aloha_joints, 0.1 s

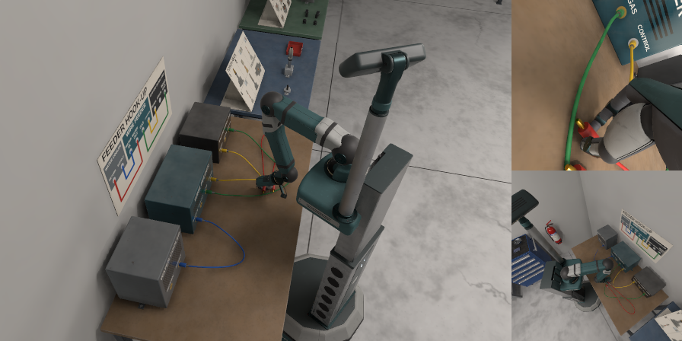R joints -4 76 129 -67 -31, 408 22 865, 17 -30 -94, 88 48 0, 2, tips 15 35 124, 15 60 125, 7 44 72. Torso joints 872. Base. Camera -339 1058 2438, 41 -52 -75, -76 -64 4
[-0.075, 1.325, 2.255, -1.165, -0.543, 0.03, 0.015, 0.035, 0.124, 0.015, 0.060, 0.125, 0.007, 0.044, 0.072, 0.872, 0.000, 0.000, 0.000]

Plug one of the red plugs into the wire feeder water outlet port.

[-0.069, 1.311, 2.254, -1.130, -0.473, 0.00, 0.016, 0.048, 0.119, 0.018, 0.047, 0.120, 0.007, 0.044, 0.069, 0.872, 0.000, 0.000, 0.000]
